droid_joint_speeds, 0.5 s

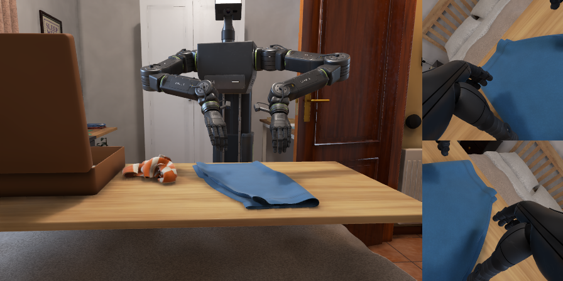R joints 72 13 -95 84 44 -54 53, 547 80 925, -1 0 -100, 84 54 0, 81, tips 13 -10 103, 18 89 104, 3 90 105, -11 90 102, -23 88 86. L joints 71 63 -99 116 30 -59 82, 497 263 918, 1 0 -100, -99 -13 -1, 81, tips 13 10 103, 18 -89 104, 3 -89 106, -11 -90 102, -23 -88 86. Torso joints 794. Base. Camera 1473 305 1090, -95 -26 -15, -26 96 0

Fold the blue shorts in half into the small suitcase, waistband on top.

[-0.16, -0.21, -0.08, -0.41, -0.16, 0.20, 0.09, 0.00, 0.000, 0.000, 0.000, 0.000, 0.000, 0.000, 0.000, 0.000, 0.000, 0.000, 0.000, 0.000, 0.000, 0.000, 0.000, -0.16, -0.11, -0.07, -0.20, -0.22, 0.08, 0.24, 0.01, 0.000, 0.000, 0.000, 0.000, 0.000, 0.000, 0.000, 0.000, 0.000, 0.000, 0.000, 0.000, 0.000, 0.000, 0.000, 0.001, 0.000, 0.000, 0.000]
